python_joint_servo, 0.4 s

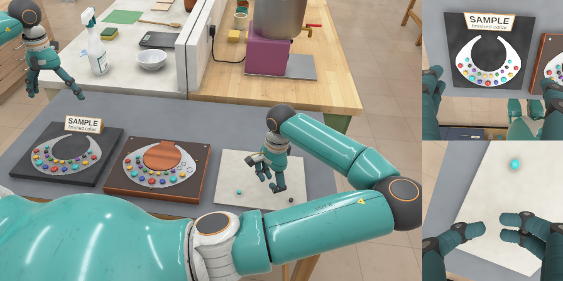R joints 96 105 -62 126 105 -85 14, 398 -340 60, 0 1 -100, 85 53 0, 16, tips 0 -17 130, 12 16 131, -12 16 131. L joints 142 84 -88 92 -65 105 -50, 500 304 231, 0 0 -100, 0 -100 0, 126, tips 0 75 145, 12 -74 147, -12 -74 147. Torso joints 372. Base. Camera -206 -265 757, 73 11 -67, 15 -99 0
right.servo_j([1.679, 1.832, -1.080, 2.204, 1.827, -1.489, 0.251])
right.gripper.move(0.016)
right.move_thumb(0.000, -0.017, 0.130)
right.move_index(0.012, 0.016, 0.131)
right.move_middle(-0.012, 0.016, 0.131)
left.servo_j([2.475, 1.463, -1.538, 1.604, -1.143, 1.833, -0.868])
left.gripper.move(0.126)
left.move_thumb(0.000, 0.075, 0.145)
left.move_index(0.012, -0.074, 0.147)
left.move_middle(-0.012, -0.074, 0.147)
torso.move(0.372)
base.move(0.000, 0.000, 0.000)

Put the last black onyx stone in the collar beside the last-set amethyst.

right.servo_j([1.546, 1.990, -1.155, 2.128, 1.815, -1.336, -0.090])
right.move_thumb(0.000, -0.018, 0.130)
right.move_index(0.012, 0.016, 0.130)
right.move_middle(-0.012, 0.015, 0.131)
